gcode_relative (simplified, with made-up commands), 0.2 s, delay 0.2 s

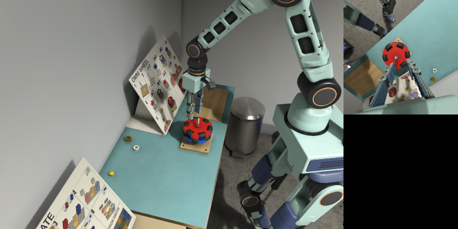R 393 -178 174, 1 0 -100, 72 69 1, 38. Base. Camera 603 796 996, -10 -76 -65, -99 12 0

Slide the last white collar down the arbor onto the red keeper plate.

G91 G1 X40.6 Y1.7 Z-22.1 A-0.2 B0.0 C4.4 S38.2
